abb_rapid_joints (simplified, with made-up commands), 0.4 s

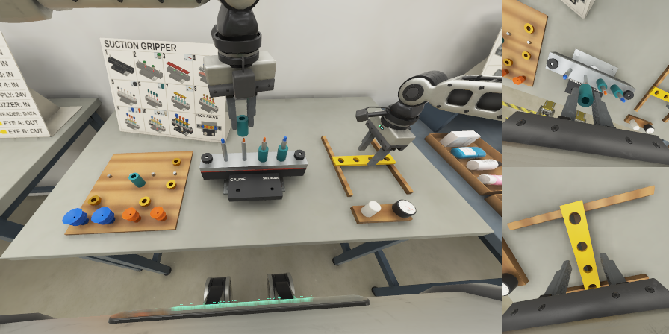R joints 100 66 -116 92 94 -73 -65, 447 -387 38, 0 0 -100, 100 0 0, 54. L joints 111 14 -98 91 111 -87 86, 414 -1 203, 0 0 -100, 17 -99 0, 25. Torso joints 388. Base. Head -3 52. Camera 115 -4 426, 61 -3 -79, -5 -100 0
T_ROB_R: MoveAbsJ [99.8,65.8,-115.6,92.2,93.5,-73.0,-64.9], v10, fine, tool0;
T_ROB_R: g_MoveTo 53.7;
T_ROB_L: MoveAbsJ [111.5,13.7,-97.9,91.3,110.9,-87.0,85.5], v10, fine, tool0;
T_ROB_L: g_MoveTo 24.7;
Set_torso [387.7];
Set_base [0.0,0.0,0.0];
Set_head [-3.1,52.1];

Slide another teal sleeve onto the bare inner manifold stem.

T_ROB_L: MoveAbsJ [110.3,13.7,-98.5,92.1,109.6,-85.8,86.1], v40, fine, tool0;
T_ROB_L: g_MoveTo 14.9;
Set_base [-0.1,0.0,0.0];
Set_head [-3.0,52.0];
